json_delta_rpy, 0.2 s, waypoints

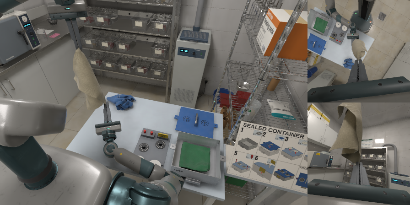R 570 155 237, 81 45 38, 48 -88 0, 2. L 553 214 582, 0 0 -100, -59 81 0, 2. Base. Camera -52 -285 912, 71 19 -68, 27 -96 2

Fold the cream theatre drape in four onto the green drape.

{"right": {"position": {"x": 0.2, "y": 0.0, "z": 0.1}, "rotation": {"roll": -0.1, "pitch": 0.1, "yaw": 0.0}}, "left": {"position": {"x": -0.2, "y": 0.1, "z": 0.2}, "rotation": {"roll": 0.1, "pitch": 0.1, "yaw": 0.1}}, "base": {"forward": 0.0, "left": -0.2, "turn_left": 0.0}}
